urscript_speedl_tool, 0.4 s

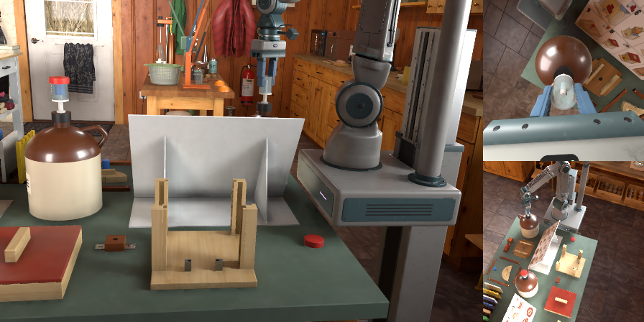R 82 172 1396, 0 100 1, -66 0 -75, 37. Base. Camera 487, 2 29 96, 100 -5 0

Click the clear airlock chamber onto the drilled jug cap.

speedl(in_tool([0.000, 0.000, -0.001, 0.00, 0.00, 0.00]), a=5)
rq_move(123)
set_base([0.000, 0.000, 0.000])
